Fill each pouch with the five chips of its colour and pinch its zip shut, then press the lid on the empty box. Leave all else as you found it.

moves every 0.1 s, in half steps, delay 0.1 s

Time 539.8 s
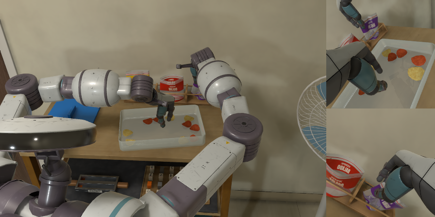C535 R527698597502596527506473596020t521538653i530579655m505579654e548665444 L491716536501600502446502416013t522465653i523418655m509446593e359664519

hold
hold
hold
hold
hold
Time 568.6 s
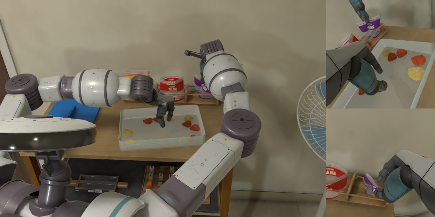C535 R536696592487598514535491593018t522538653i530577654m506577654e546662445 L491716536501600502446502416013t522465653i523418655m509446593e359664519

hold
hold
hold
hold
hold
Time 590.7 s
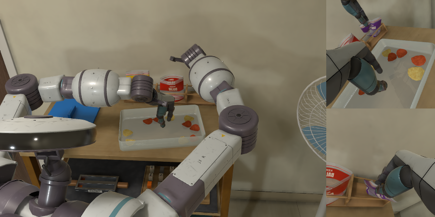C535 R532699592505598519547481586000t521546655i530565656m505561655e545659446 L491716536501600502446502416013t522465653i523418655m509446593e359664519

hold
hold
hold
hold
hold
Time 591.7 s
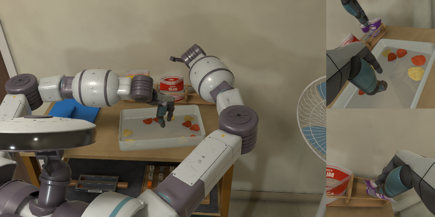C535 R532699592505598519547481586000t520547654i530564655m505561655e545659446 L491716536501600502446502416013t522465653i523418655m509446593e359664519

hold
hold
hold
hold
hold
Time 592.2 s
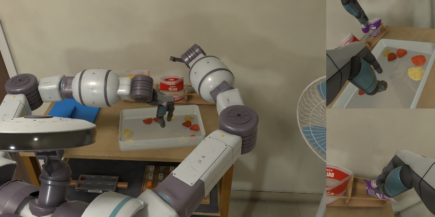C535 R532699592505598519547481586000t520547654i530564655m505562656e545659446 L491716536501600502446502416013t522465653i523418655m509446593e359664519

hold
hold
hold
hold
hold
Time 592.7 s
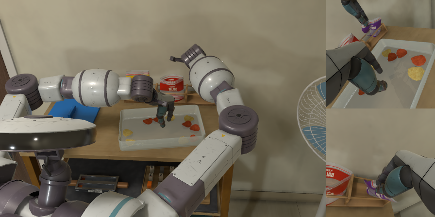C535 R532699592505598519547481586000t520547654i530564655m505562656e545659446 L491716536501600502446502416013t522465653i523418655m509446593e359664519

hold
hold
hold
hold
hold
hold
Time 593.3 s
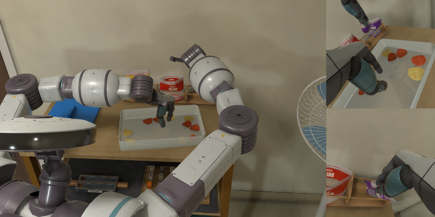C535 R532699592505598519547481586000t520547654i530564655m505562656e545659446 L491716536501600502446502416013t522465653i523418655m509446593e359664519

hold
hold
hold
hold
hold
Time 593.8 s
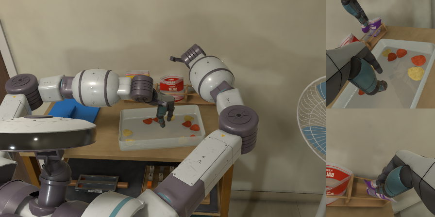C535 R532699592505598519547481586000t520547654i530564655m505562656e545659446 L491716536501600502446502416013t522465653i523418655m509446593e359664519

hold
hold
hold
hold
hold
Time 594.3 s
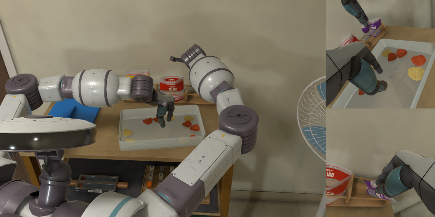C535 R532699592505598519547481586000t520547654i530564655m505562656e545659446 L491716536501600502446502416013t522465653i523418655m509446593e359664519

hold
hold
hold
hold
hold
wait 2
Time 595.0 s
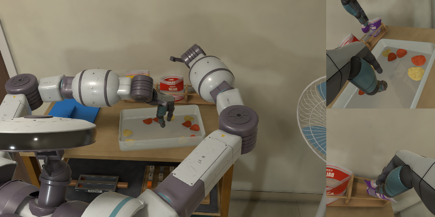C535 R532699592505598519547481586000t520547654i530565656m505562656e545659446 L491716536501600502446502416013t522465653i523418655m509446593e359664519

hold
hold
hold
hold
hold
hold
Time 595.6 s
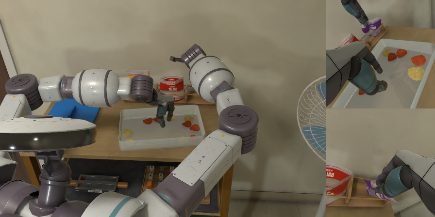C535 R532699592505598519547481586000t520547654i530565656m505562656e545659446 L491716536501600502446502416013t522465653i523418655m509446593e359664519

hold
hold
hold
hold
hold
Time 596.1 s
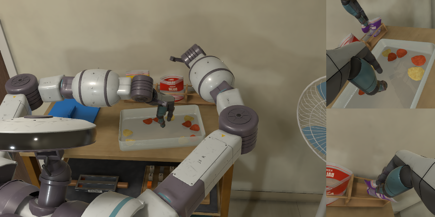C535 R532699592505598519547481586000t520547654i530565656m505562656e545659446 L491716536501600502446502416013t522465653i523418655m509446593e359664519

hold
hold
hold
hold
hold
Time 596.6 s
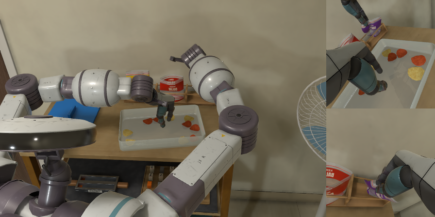C535 R532699592505598519547481586000t520547654i530565656m505562656e545659446 L491716536501600502446502416013t522465653i523418655m509446593e359664519

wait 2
Ri499491497m501496497
Rt502506498i500499499m501503499
Rt501493499i500511500m501513500
Rt501486499i500518500m500518500
Rt501485500i500518500m500514499
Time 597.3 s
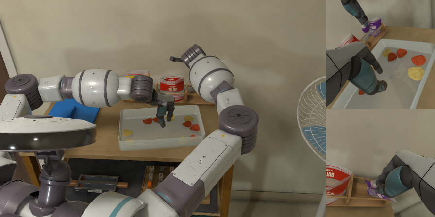C535 R532699592505598519547481586000t521547654i530566656m506566655e545659446 L491716536501600502446502416013t522465653i523418655m509446593e359664519

Ri500511499m500510499
hold
Rt500499500
hold
hold
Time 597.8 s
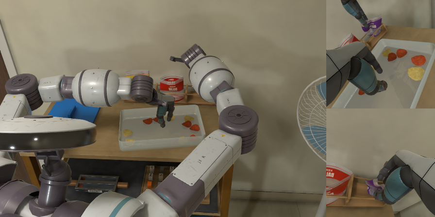C535 R532699592505598519547481586030t522533653i530583655m506583654e545659446 L491716536501600502446502416013t522465653i523418655m509446593e359664519

hold
hold
hold
hold
R500494500
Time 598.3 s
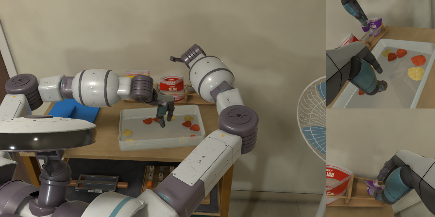C535 R532699592505598519547481586031t522533653i530584655m506583654e545659446 L491716536501600502446502416013t522465653i523418655m509446593e359664519

R500472500
R502450499
R508440483500498500500
R517446463498496501500
R536460437496494501500
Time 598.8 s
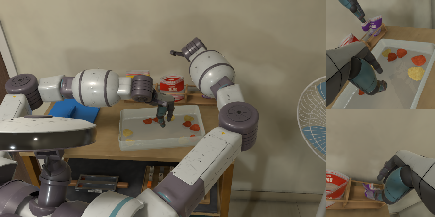C535 R532690591505598519547481586031t522532653i530584655m506583654e545655445 L491716536501600502446502416013t522465653i523418655m509446593e359664519

R549476415494492501500
R554484404492490500500
R552484404492490500500
R550482405494490501500
R550484403494490501500
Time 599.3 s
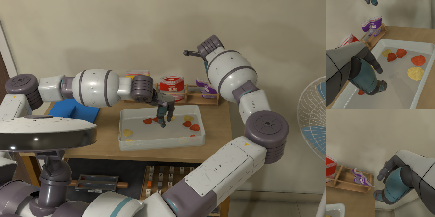C535 R545683569504599515540484590031t522532653i530584655m506583654e561652426 L491716536501600502446502416013t522465653i523418655m509446593e359664519

R547486400492490500500
R543490399491490502500
R535490397491490502500e539496409
R530492394491492502500
R522492392493492502500
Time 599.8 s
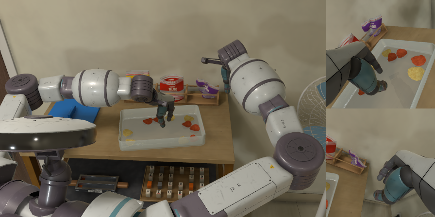C535 R556679543504599510532489594031t522532653i530584655m506583654e574652402 L491716536501600502446502416013t522465653i523418655m509446593e359664519

R516494393493492502500
R512496390491492504500
R510498391491490504500
R510498391491490502500e515506405
R510498393491492502500
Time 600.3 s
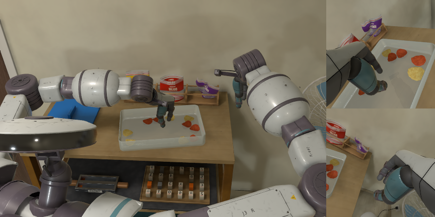C535 R561678513502600505524495597031t522532653i530584655m506583654e582655377 L491716536501600502446502416013t522465653i523418655m509446593e359664519

R507498403493494504500
R507500421493494504500
R504500458
hold
R500502502
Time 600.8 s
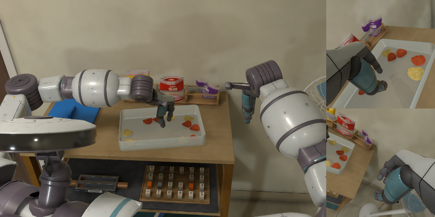C535 R563677491500600501519499598031t522532653i530584655m506583654e583658358 L491716536501600502446502416013t522465653i523418655m509446593e359664519

hold
L504494501
L517470504500498500500
L531452508500494500500
L540462512498482501500e560472498
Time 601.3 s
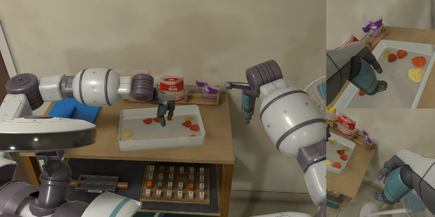C535 R563677491500600500519500598031t522532653i530584655m506583654e583657358 L492713536501600502447502415013t522465653i523418655m509446593e361663519

L550482514496470501500e577476496
L562490517496464501500
L568492519495464503500
L562496517495464503500
L552502515496466501500
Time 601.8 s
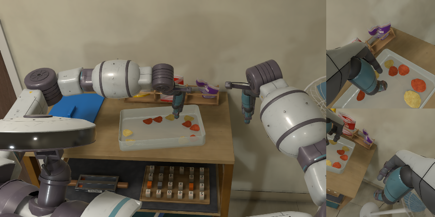C535 R563677491500600500519500598031t522532653i530584655m506583654e583657358 L506707540500600497470497405013t522465653i523418655m509446593e382658517

L550518514498472501500
L550536514498478501500e572510483
L537556509500486500500
L519560507
L505540503502498500500
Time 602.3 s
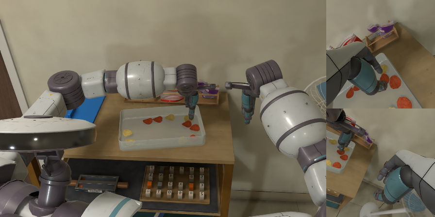C535 R563677491500600500519500598031t522532653i530584655m506583654e583657358 L520714544499600493493493400013t522465653i523418655m509446593e402660513

hold
hold
L500500498
L500502500
hold
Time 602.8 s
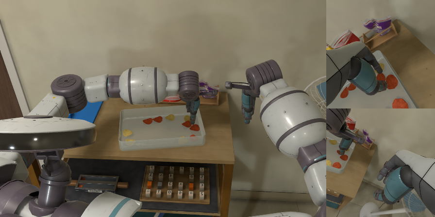C535 R563677491500600500519500598031t522532653i530584655m506583654e583657358 L520719544499600494494494400013t522465653i523418655m509446593e403663513

hold
L500500500
hold
hold
Re501512504 L506524499
L511546498
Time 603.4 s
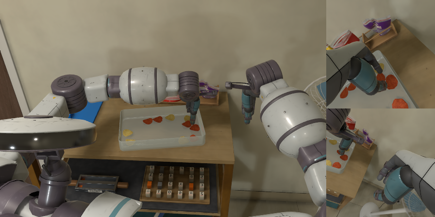C535 R563677491500600500519500598031t522532653i530584655m506583654e584658358 L521721544500600494494494400013t522465653i523418655m509446593e403665513

L508552500
L506530501
L500518498
hold
Li500501500
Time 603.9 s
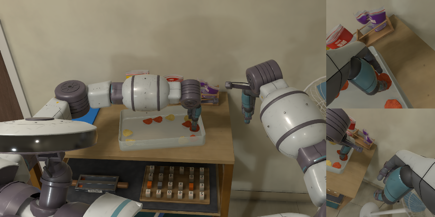C535 R563677491500600500519500598031t522532653i530584655m506583654e584659359 L522728544499600494494494400013t522465653i523418655m509446593e404670513

hold
hold
L499504496502500499500t500498500i500503500
L499502494506500499500t500494500i501506500
L499502494506500499500i501507500
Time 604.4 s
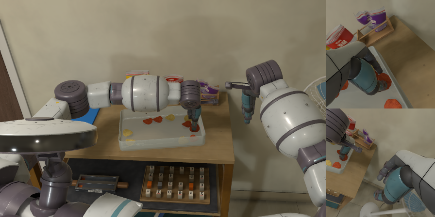C535 R563677491500600500519500598031t522532653i530584655m506583654e584659359 L522728544500600496494496400011t522464653i523420655m509446593e404670513

L499502494t500495500i501507500
L499500494t500495500i501506500
L499502496t500495500i501506500
L499502496t500495500i501507500
L499502496t500495499i500501499
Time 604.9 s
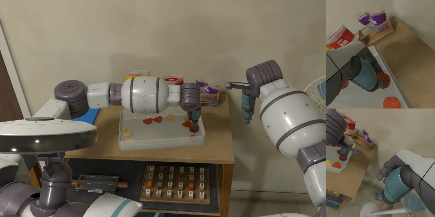C535 R563677491500600500519500598031t522532653i530584655m506583654e584659359 L522728542500600498494498400000t522456654i525429656m509446593e404670514

L499502494t500494500e504490499
Lt500497499i501506498e502490499
L500502498t500497499i501512498m500500497
L500500500m500501496
L500498500t501496499i501509498m500501496
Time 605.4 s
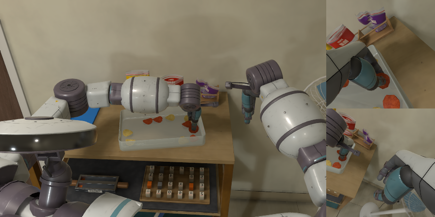C535 R563677491500600500519500598031t522532653i530584655m506583654e584658358 L522728541500600498494498400000t521453653i524432656m509446591e404668513

L500498500t501495498i501506498m500500496
L500496500m500500496
L500494500
L501488504m500500496
L502476511
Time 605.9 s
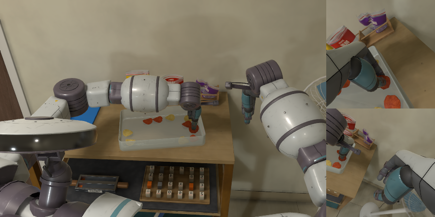C535 R563677491500600500519500598031t522532653i530584655m506583654e584658358 L522726541500600498494498400000t521456653i525437654m509446585e404668513

L502454511
L501434506t502493498m500499499
L500418502e501452496
L500416500
L500444500
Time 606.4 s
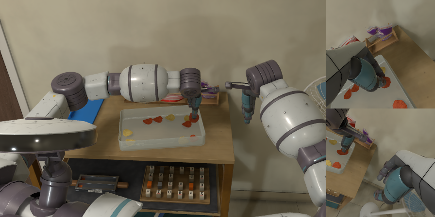C535 R563677491500600500519500598031t522532653i530584655m506583654e584658359 L522710543500600498494498400000t521456653i525438654m509445582e404661513

hold
hold
Lt502492498i500499500
L499496506
L487482528508500500500
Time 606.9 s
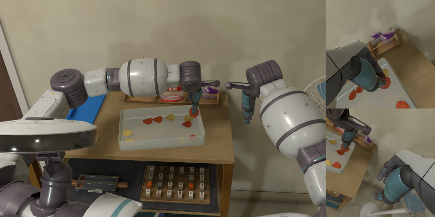C535 R563677491500600500519500598031t522532653i530584655m506583654e584659359 L522706543500600498494498400000t521456653i526438654m509445582e404657512

L474466555516500500500
L466456574521500499500
L464452582521500497500e466470506
L464450582523500497500
L464450582525500498500
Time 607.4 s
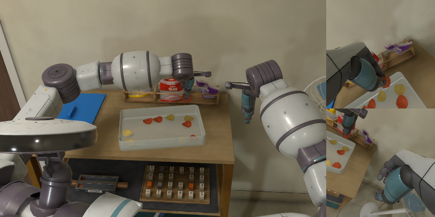C535 R563677491500600500519500598031t522532653i530584655m506583654e584659359 L514696561501599514494514401000t521455653i526438654m509445582e398652514

L463456584525500498500
L463462586523500499500e468488505
L462470589516500500500e470490503
L461476591513500499500e474496504
L461490591511500498500e478504505
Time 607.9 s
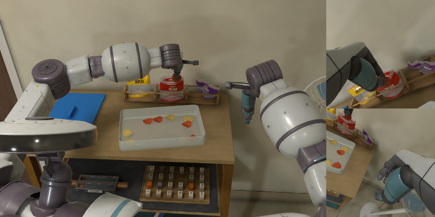C535 R563677491500600500519500598031t522532653i530584655m506583654e584659359 L504685585502595532494532405000t521455653i526438654m509445582e389648515

L466504580511500498500e482510506
L479526551
L492544523
L499550506
L500546500
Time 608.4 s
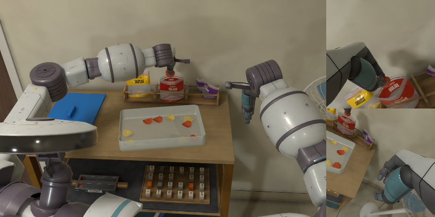C535 R563677491500600500519500598031t522532653i530584655m506583654e584659359 L498690600502593537495537407000t521455653i526438654m509445582e386652516

L500526498
L500510498
hold
hold
hold
hold
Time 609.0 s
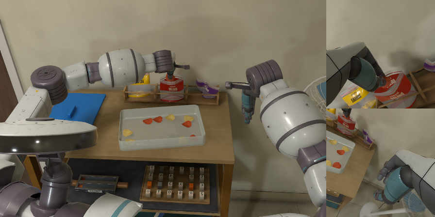C535 R563677491500600500519500598031t522532653i530584655m506583654e584659359 L498695600502593537495537407000t521455653i526438654m509445582e385656517

hold
L500498498
hold
L500498500
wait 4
R525500490 Lt501496499
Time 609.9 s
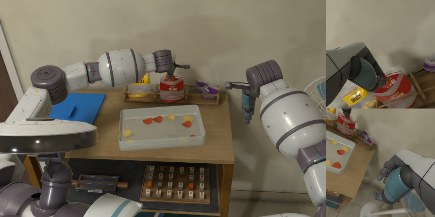C535 R563677491500600500519500598031t522532653i530584655m506583654e584659359 L498695600502593537495537407000t521455653i526438654m509445582e385655517

R548500479 Lt499500500
R558500475e499502469 Lt500501500
R548500479 Li499498501
R528500488 L500500500t501500499
L500498500i500496501
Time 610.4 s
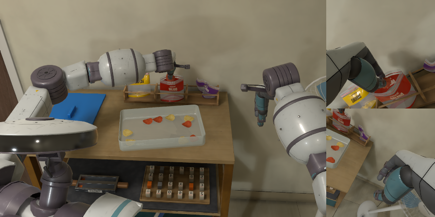C535 R574677486499600500519500598031t522532653i530584655m506583654e584660353 L499694599502593537495537407000t521458654i526439654m509445582e385655517

L501476494t501504500i499492502m500500501e501480496
Re500500500 L505456481498496500500t501508500i498482502m500500505
L514458450491488502500t500510500i498483500m500500507e527470490
Re500504500 L523488423485482504500t500509500i498483500m500500507e544480488
L528494418485478504500t500504500i499493499m500501504e550480488
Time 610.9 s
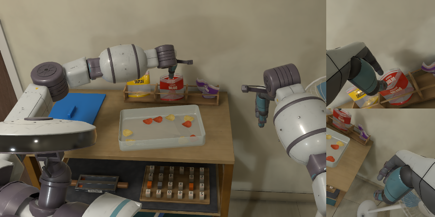C535 R574677486500600500519500598031t522532653i530584655m506583654e584660353 L500688592500594533500533406012t522467653i524423655m509446588e387651516

L524514419484476506500t500501500i499498500m500500503e555494487
L523518421482476506500t500498500m500500502e559496486
L524522419480476507500t500497500
L525526414480474507500t500497500
L527530408482474508500
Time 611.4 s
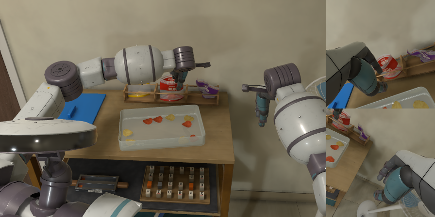C535 R574677486500600500519500598031t522532653i530584655m506583654e584660353 L506692570490598517519518404015t522467653i523418655m509446592e401649512

Re500500502 L527532406482476506500t500498500e561496476
Re500498500 L527530406480476505500e559468467
L527526406480474505500e558460463
L524526409482474508500e560482465
L519524429480474507500e558508473
